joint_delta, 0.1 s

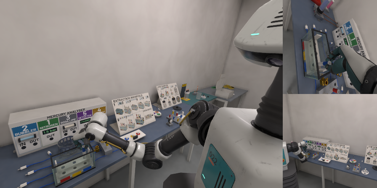R joints 22 19 97 6 -82 -2, 535 -386 147, -1 -23 -97, 100 -5 0, 8, tips 16 33 124, 24 55 126, 6 57 125, -10 43 56, -22 42 51. Torso joints 441. Base. Camera 247 202 685, -2 -95 -33, -100 0 7

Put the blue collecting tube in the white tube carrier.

R498499497499505500492t502511497i499494498m500494498r500500500l501499500 B500500500
